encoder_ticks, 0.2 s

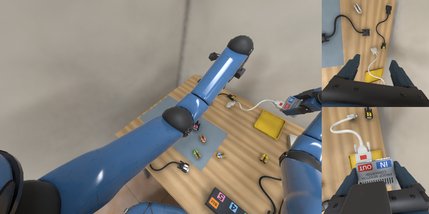R joints 38 51 75 24 -105 -85, 644 -553 186, 47 12 -87, 76 -56 33, 89. L joints -38 69 53 -6 -94 -93, 681 -228 277, 43 -22 -88, 66 -58 47, 76. Torso joints 565. Base. Camera 108 10 688, 65 10 -75, 15 -99 0
2485,2626,2897,2317,850,1076,89,1615,2835,2652,1984,981,988,76,565,0,0,2048

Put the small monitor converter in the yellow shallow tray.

2486,2635,2804,2306,866,1062,80,1615,2835,2653,1984,980,988,76,565,0,0,2048
